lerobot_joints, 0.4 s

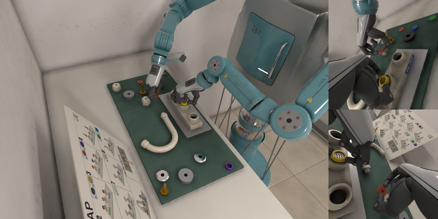R joints 45 46 -65 105 44 -50 18, 465 -154 857, 0 0 -100, 77 64 0, 11, tips 17 29 107, 18 64 108, 6 45 63. L joints 48 13 -82 106 13 -77 58, 380 -61 859, 1 1 -100, -86 50 0, 12, tips 18 -28 107, 17 -65 108, 6 -45 63. Torso joints 356. Base. Camera 754 497 1480, -33 -64 -70, -90 43 3
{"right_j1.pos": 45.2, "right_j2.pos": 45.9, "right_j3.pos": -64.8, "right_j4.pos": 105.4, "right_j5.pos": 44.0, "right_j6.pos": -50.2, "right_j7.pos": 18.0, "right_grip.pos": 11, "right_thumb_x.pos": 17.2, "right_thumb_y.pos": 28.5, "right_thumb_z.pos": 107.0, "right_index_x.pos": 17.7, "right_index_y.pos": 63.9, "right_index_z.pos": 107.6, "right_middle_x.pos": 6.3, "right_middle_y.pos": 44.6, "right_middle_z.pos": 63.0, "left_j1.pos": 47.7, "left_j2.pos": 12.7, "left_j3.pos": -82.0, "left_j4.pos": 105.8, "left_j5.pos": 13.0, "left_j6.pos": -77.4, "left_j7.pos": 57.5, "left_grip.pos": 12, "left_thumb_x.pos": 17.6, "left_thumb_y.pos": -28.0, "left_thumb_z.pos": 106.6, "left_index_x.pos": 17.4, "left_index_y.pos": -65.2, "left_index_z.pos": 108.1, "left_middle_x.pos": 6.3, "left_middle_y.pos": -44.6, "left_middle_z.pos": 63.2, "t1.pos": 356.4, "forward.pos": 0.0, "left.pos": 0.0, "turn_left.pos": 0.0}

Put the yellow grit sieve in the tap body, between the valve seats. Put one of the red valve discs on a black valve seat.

{"right_j1.pos": 44.9, "right_j2.pos": 45.2, "right_j3.pos": -64.7, "right_j4.pos": 106.3, "right_j5.pos": 42.7, "right_j6.pos": -51.2, "right_j7.pos": 19.2, "right_grip.pos": 0, "right_thumb_x.pos": 17.6, "right_thumb_y.pos": 34.3, "right_thumb_z.pos": 104.4, "right_index_x.pos": 18.7, "right_index_y.pos": 58.0, "right_index_z.pos": 105.3, "right_middle_x.pos": 6.3, "right_middle_y.pos": 44.7, "right_middle_z.pos": 63.0, "left_j1.pos": 47.8, "left_j2.pos": 13.1, "left_j3.pos": -81.7, "left_j4.pos": 106.7, "left_j5.pos": 13.1, "left_j6.pos": -78.1, "left_j7.pos": 57.6, "left_grip.pos": 18, "left_thumb_x.pos": 17.1, "left_thumb_y.pos": -23.1, "left_thumb_z.pos": 106.6, "left_index_x.pos": 17.0, "left_index_y.pos": -70.7, "left_index_z.pos": 107.9, "left_middle_x.pos": 6.3, "left_middle_y.pos": -44.1, "left_middle_z.pos": 65.2, "t1.pos": 356.4, "forward.pos": 0.0, "left.pos": 0.0, "turn_left.pos": 0.0}
